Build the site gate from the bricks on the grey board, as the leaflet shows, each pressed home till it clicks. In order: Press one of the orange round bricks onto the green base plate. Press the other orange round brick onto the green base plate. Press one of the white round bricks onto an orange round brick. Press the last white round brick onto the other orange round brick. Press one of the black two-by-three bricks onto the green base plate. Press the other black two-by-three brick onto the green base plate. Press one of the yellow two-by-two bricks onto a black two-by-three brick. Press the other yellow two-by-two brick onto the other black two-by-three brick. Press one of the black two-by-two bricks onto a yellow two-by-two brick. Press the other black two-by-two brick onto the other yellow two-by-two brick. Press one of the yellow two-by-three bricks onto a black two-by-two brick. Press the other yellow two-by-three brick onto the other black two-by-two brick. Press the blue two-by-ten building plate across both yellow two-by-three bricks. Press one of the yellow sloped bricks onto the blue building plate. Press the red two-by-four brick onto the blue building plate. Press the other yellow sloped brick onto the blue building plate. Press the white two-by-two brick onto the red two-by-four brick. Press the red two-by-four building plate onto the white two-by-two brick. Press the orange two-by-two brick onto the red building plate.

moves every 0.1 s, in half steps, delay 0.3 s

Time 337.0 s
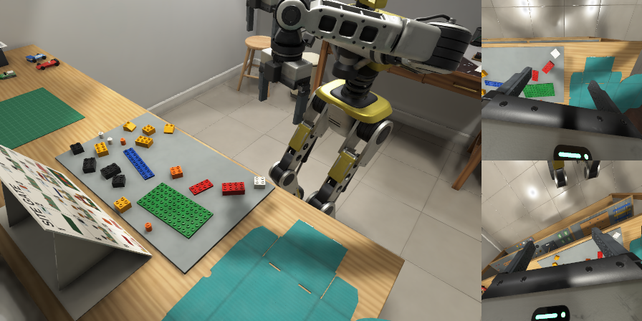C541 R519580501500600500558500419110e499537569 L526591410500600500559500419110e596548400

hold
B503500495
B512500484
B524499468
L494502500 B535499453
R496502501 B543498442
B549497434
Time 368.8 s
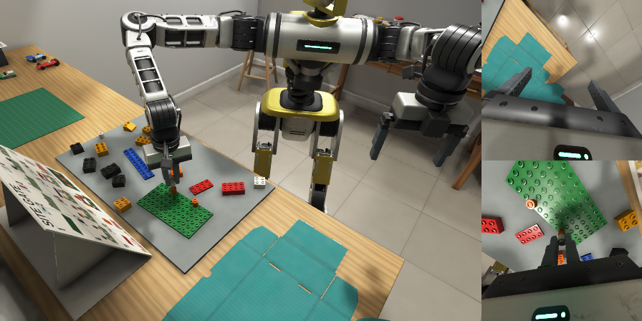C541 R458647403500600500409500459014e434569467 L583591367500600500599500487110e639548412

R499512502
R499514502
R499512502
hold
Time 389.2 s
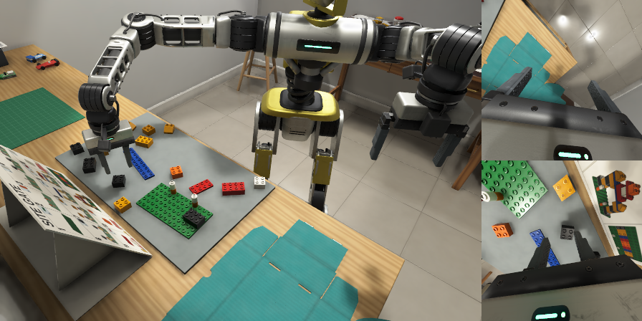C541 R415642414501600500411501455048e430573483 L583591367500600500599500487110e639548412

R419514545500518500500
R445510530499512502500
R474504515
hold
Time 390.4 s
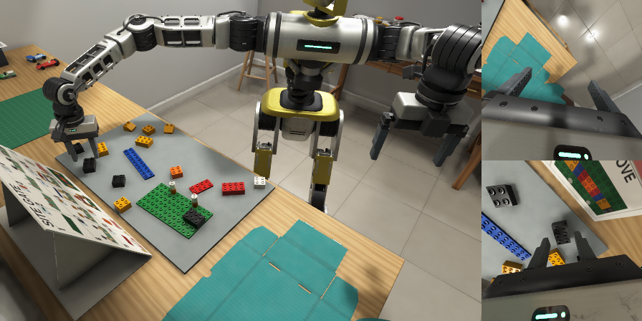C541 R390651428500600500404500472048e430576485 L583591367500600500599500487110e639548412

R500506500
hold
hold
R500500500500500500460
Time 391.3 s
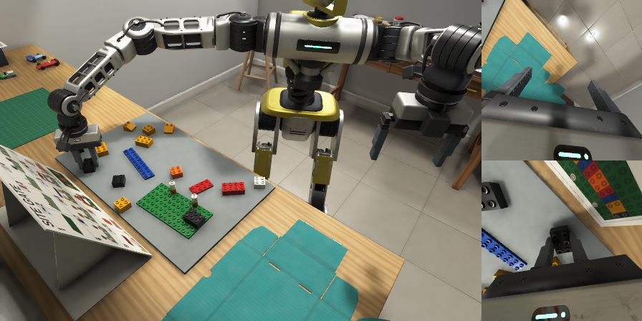C541 R390656428500600500404500472031e430577484 L583591367500600500599500487110e639548412

R509474495500496500500
R525450487500492500500
R562454469500478500500
R599474450500466500500
R617486440503460499500e502488481 Le498500499
R619492439501460498500e504486467
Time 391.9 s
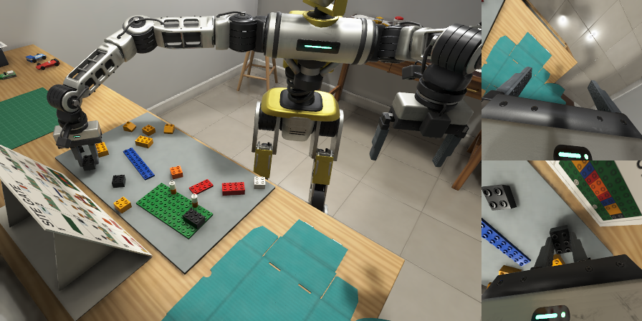C541 R394649426500600499405500468031e430576487 L583591367500600500599500487110e639548411

R619494439500460500500e505490459
R618496441500460500500e509490449
R618500441501460498500e514488440
R610506444501462498500
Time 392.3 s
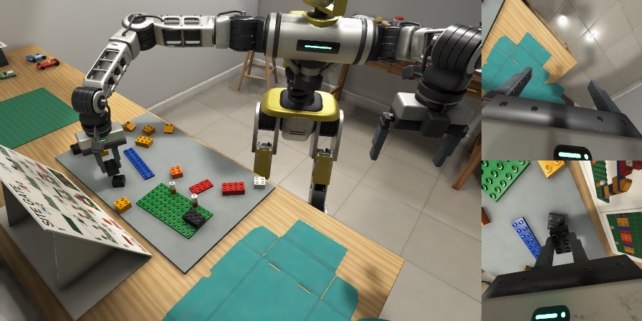C541 R419646413500600500419500442031e430573481 L583591367500600500599500487110e639548412

R576522462501474498500
R539532480498486499500
R511524494
R503508499
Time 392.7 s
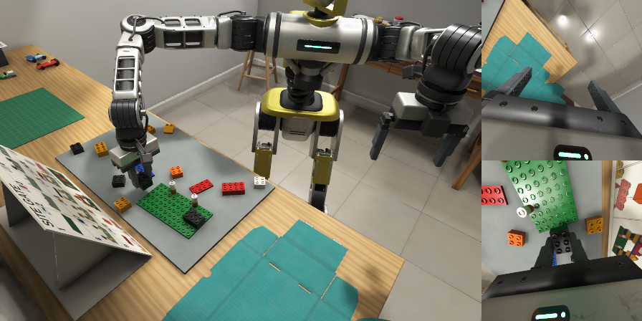C541 R444648400500600501440500420031e433572468 L583591367500600500599500487110e639548412

R500500500500500500500
hold
R498502499
R497506501
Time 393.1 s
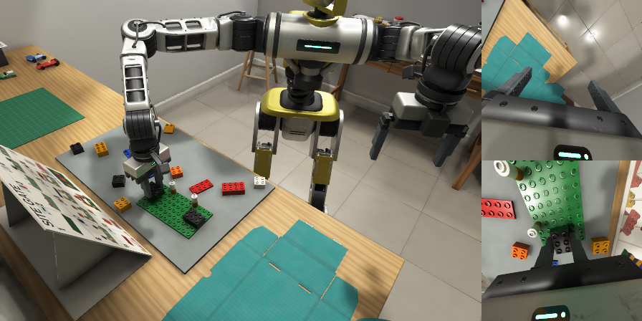C541 R446651399500600500442500419031e434573466 L583591367500600500599500487110e639548412

R497512501
R498514499
R500514500
R500516500
R499524502
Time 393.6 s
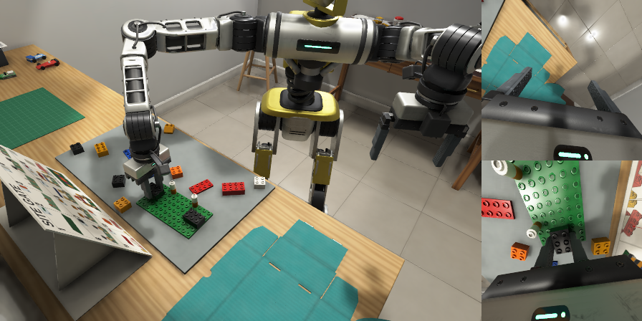C541 R446653399500600500442500419031e434574466 L583591367500600500599500487110e639548412

R499530502
R499530502
R499530502
R499528502
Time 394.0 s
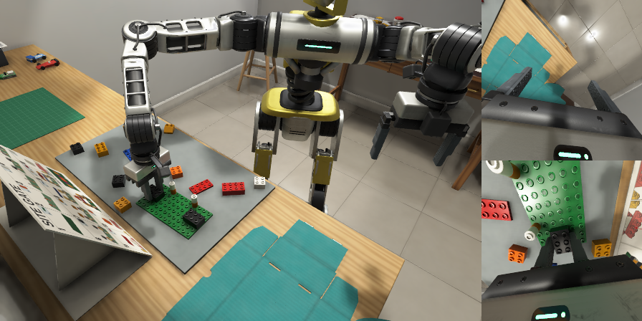C541 R446654399500600500442499419031e434574465 L583591368500600500599500487110e639548412

R499518502
R499506502
R499504502
hold
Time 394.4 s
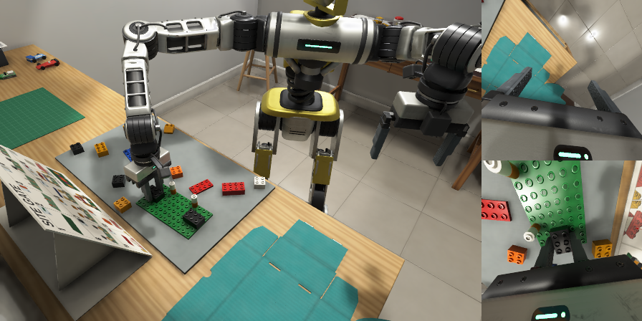C541 R446654399500600499442499419031e434574465 L583591368500600500599500487110e639548412

hold
hold
R499502502501498498513
hold
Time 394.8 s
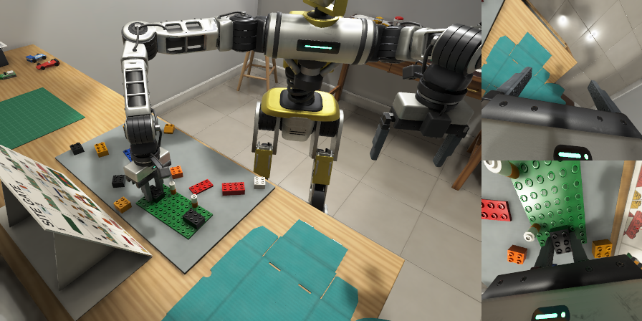C541 R446654399500600500442500419031e434574466 L583591367500600500599500487110e639548412

hold
hold
R503500499
hold
R500500500
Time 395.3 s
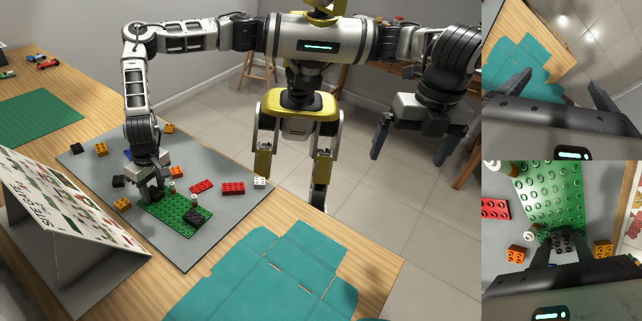C541 R445655399500600500442500418044e434574466 L583591367500600500599500487110e639548412

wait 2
R499474502
R498448510
R488438541500502500500
R477446575500502500504
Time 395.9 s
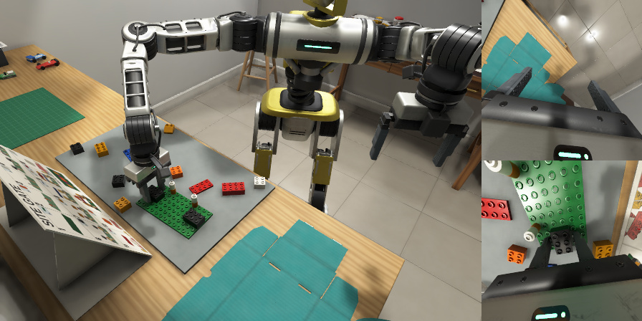C541 R446654399500600500442500418044e434574466 L583591367500600500599500487110e639548412

R471468599500502500500
R469490609502502501500
R468504611502502501500
R468508611500502500500
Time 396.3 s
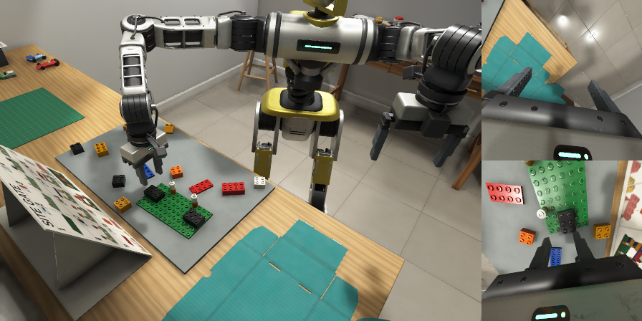C541 R442642413500600499441500419048e430573484 L583591367500600500599500487110e639548412

R467510612e520532616
R468510611502502501500e530538614
R468510611503504499500e539534608
R468510611e548522607
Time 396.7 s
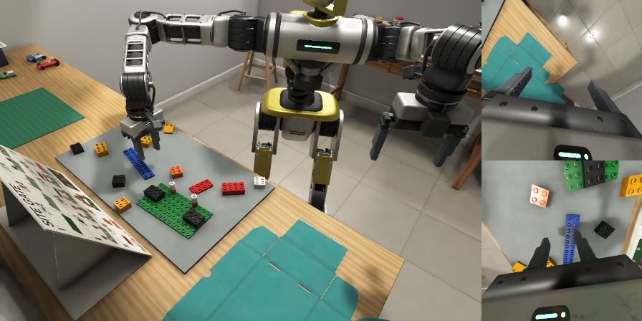C541 R436643435500600499440499420048e432579510 L583591367500600500599500487110e639548412

R468510611500502500500e556514600
R470510605e558512585
R477508582502502501500e547510561
R483504554
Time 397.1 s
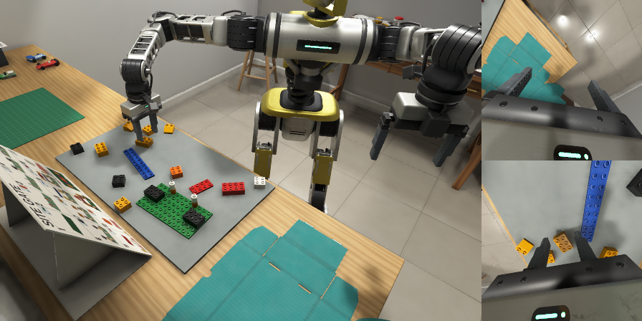C541 R429645459500600500439500421048e443585533 L583591367500600500599500487110e639548412

R490502526
hold
hold
hold
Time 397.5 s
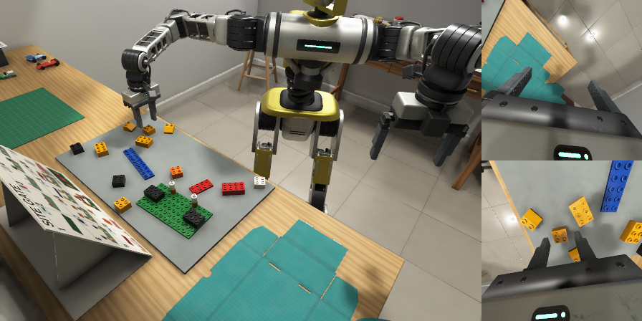C541 R425646474500600500438500422048e450586542 L583591367500600500599500487110e639548412

R500524500
R502546501
R500548500
R501534498e498512495
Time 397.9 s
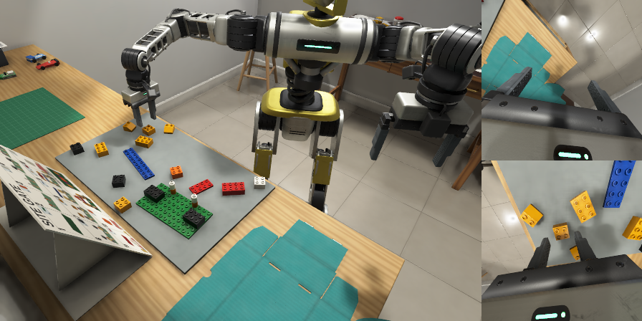C541 R425650475500600500438500422048e450586542 L583591367500600500599500487110e639548412

R500518500e501512498
R500506500e500502500
hold
hold
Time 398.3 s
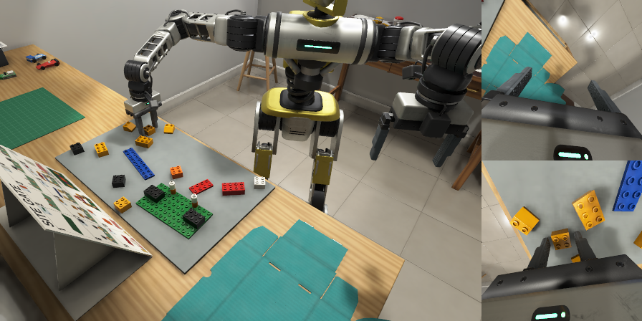C541 R425656475500600500438500422048e450587541 L583591367500600500599500487110e639548412

R500500500500500500460
R500500500500500500460
R500500500500500500460
hold
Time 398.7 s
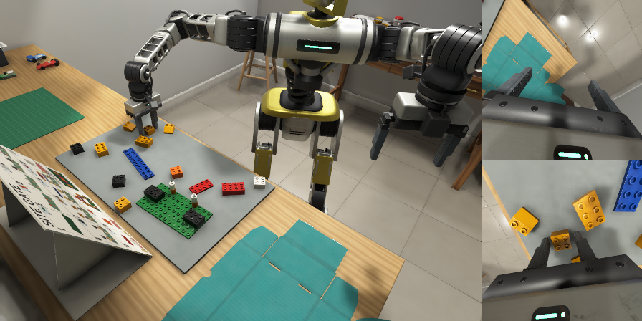C541 R425656475500600500438500422040e450587541 L583591367500600500599500487110e639548412

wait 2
R502472496
R504444486
R514436454e477494474
R525444419500498500500e455498443
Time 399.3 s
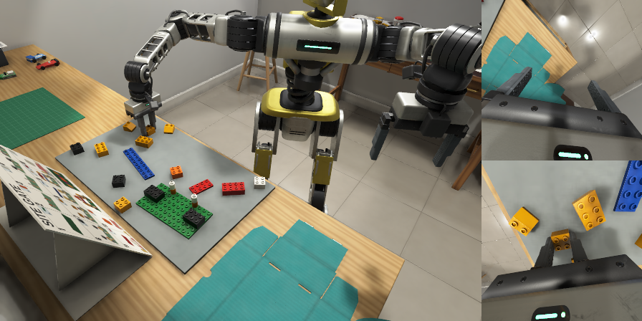C541 R425654474500600500438500422031e449586541 L583591367500600500599500487110e639548412

R531464396e442492415
R534484386501498498500e439482401
R535494382e445474388
R535496382498498499500e456470382
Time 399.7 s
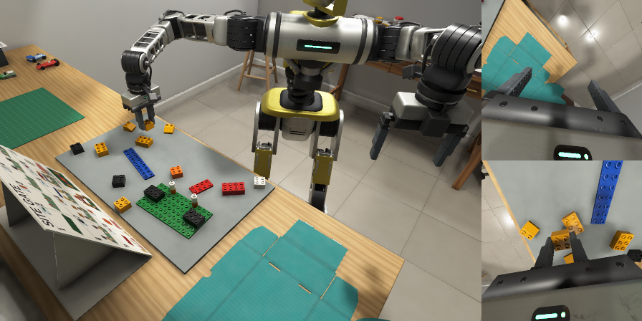C541 R430642456500600501439500421031e441585530 L583591367500600500599500487110e639548412

R537496383
R537498383497498501500
R535498382
R534498384500496500500
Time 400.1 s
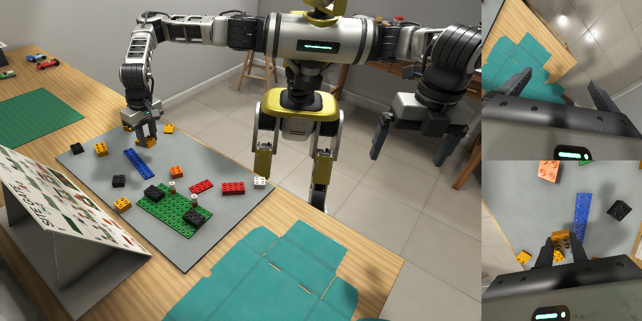C541 R438641430500600500440501420031e431578505 L583591367500600500599500487110e639548412

R536502385
R533510392e526482384
R523522425497498501500e523492420
R512532464e514500458
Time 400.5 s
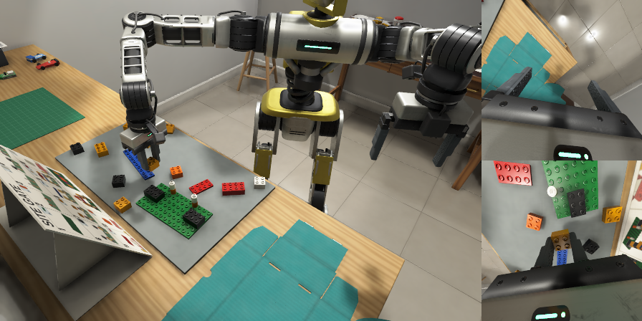C541 R445641405500600501441501419031e431572477 L583591367500600500599500487110e639548412

R502524490
hold
hold
hold
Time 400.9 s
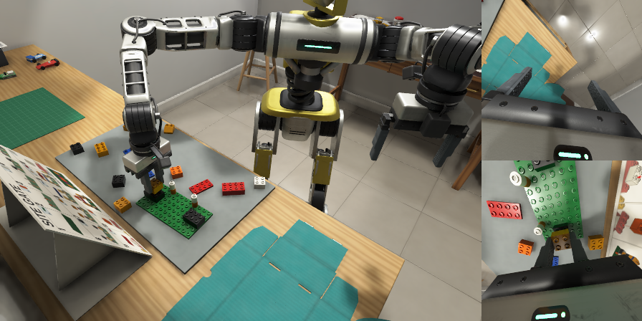C541 R447646398500600500442500419031e434571466 L583592367500600500599500487110e639548412

R499506502
R499512502
R499514502
R500514500
R500516500
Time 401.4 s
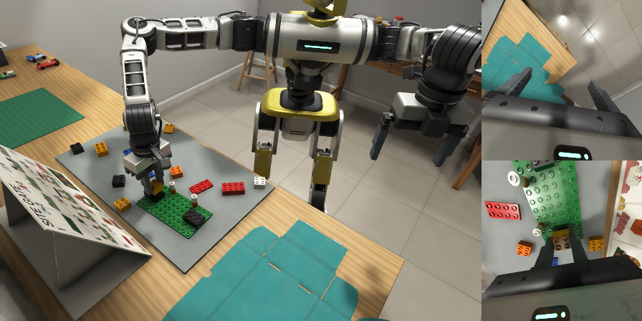C541 R447647398500600500442500419031e434572466 L583591367500600500599500487110e639548412

R500522500
R500528500
R500532500
hold
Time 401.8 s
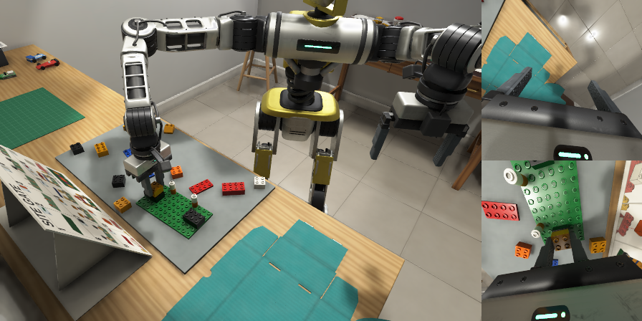C541 R447648398500600499442500419031e434572465 L583591368500600500599500487110e639548412

R499522502
R499512502
R499502502
hold
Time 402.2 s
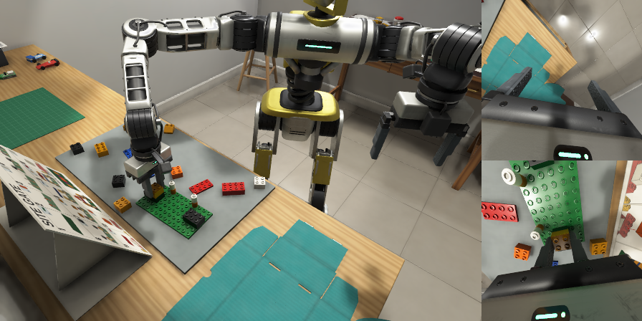C541 R447650398500600499442499419031e434573465 L583591368500600500599500487110e639548412

R500500500
hold
hold
R500500500501500498513
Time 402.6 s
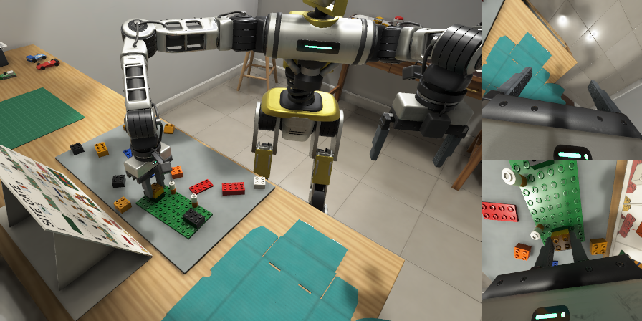C541 R447650398500600500442500419031e434573465 L583591367500600500599500487110e639548412

hold
hold
hold
hold
hold
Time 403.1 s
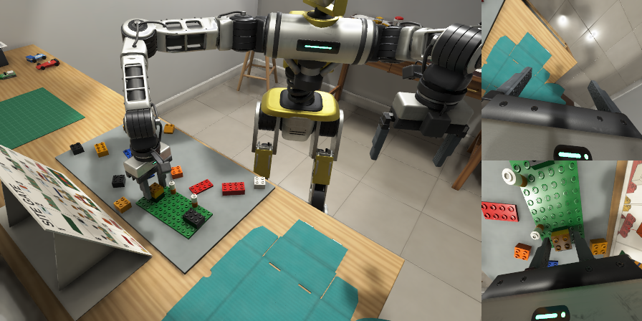C541 R447650398501600500442500419044e434573465 L583591367500600500599500487110e639548412

R496476498
R487452494
R457444483499504502500
R427456472500508500504
R413486463500510500500
R417518465500508500500
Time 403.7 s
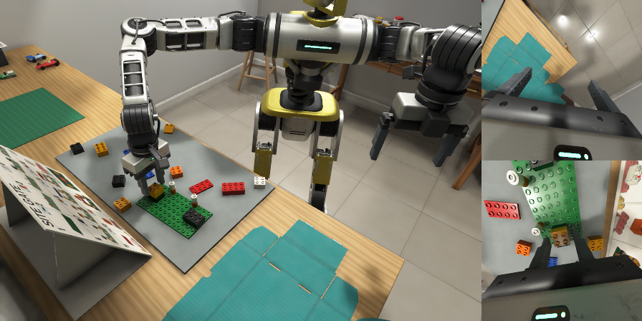C541 R445643397500600500442500419044e434571466 L583591367500600500599500487110e639548412

R446536478500506500500
R478540490
R495526498
R498510499499500502500
